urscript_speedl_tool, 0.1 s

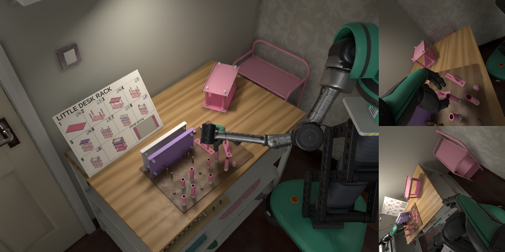R 773 898 1157, -86 13 -50, -26 72 64, 96, tips 15 -12 123, 21 106 124, 4 106 125, -13 107 122, -28 104 102. L 107 1036 839, 1 100 5, -32 5 -95, 29, tips 14 -25 125, 24 -69 126, 7 -69 126, -10 -40 66, -21 -39 59. Base. Camera 1152, -1 74 68, 100 1 0

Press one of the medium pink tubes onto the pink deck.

speedl(in_tool([0.000, 0.000, 0.000, 0.00, 0.00, 0.00]), a=5) # right
rq_move(0) # right
set_thumb([0.000, 0.000, 0.000]) # right
set_index([0.000, 0.000, 0.000]) # right
set_middle([0.000, 0.000, 0.000]) # right
set_ring([0.000, 0.000, 0.000]) # right
set_little([0.000, 0.000, 0.000]) # right
speedl(in_tool([0.003, 0.009, 0.095, 0.00, 0.00, 0.00]), a=5) # left
rq_move(207) # left
set_thumb([0.000, 0.000, 0.000]) # left
set_index([0.000, 0.000, 0.000]) # left
set_middle([0.000, 0.000, 0.000]) # left
set_ring([0.000, -0.003, -0.011]) # left
set_little([0.000, 0.000, 0.000]) # left
set_base([0.000, 0.000, 0.00])
